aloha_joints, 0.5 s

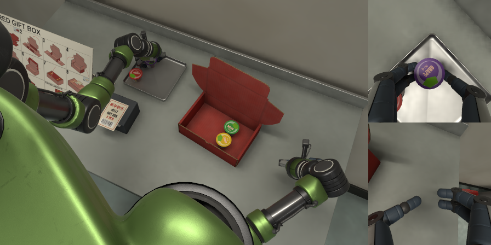R joints 20 6 93 36 -98 34, 575 -302 122, 57 0 -82, 41 -87 29, 28, tips 0 -23 129, 12 22 130, -12 22 130. L joints 21 17 64 34 -48 99, 629 406 31, 21 27 -94, 79 -61 0, 42, tips 0 30 145, 12 -30 146, -12 -28 146. Torso joints 763. Base. Camera 59 -251 1147, 34 30 -89, 62 -79 -2
[0.362, 0.290, 1.112, 0.591, -0.831, 1.720, 0.33, 0.000, 0.030, 0.145, 0.012, -0.030, 0.146, -0.012, -0.028, 0.146, 0.348, 0.097, 1.615, 0.631, -1.709, 0.602, 0.22, 0.000, -0.023, 0.129, 0.012, 0.022, 0.130, -0.012, 0.022, 0.130, 0.763, 0.000, 0.000, 0.000]

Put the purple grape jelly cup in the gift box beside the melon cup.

[0.331, 0.212, 1.379, 0.526, -0.990, 1.814, 0.21, 0.000, 0.022, 0.143, 0.012, -0.023, 0.145, -0.012, -0.022, 0.145, 0.349, 0.097, 1.616, 0.631, -1.710, 0.601, 0.22, 0.000, -0.023, 0.129, 0.012, 0.022, 0.130, -0.012, 0.022, 0.130, 0.763, 0.000, 0.000, 0.000]
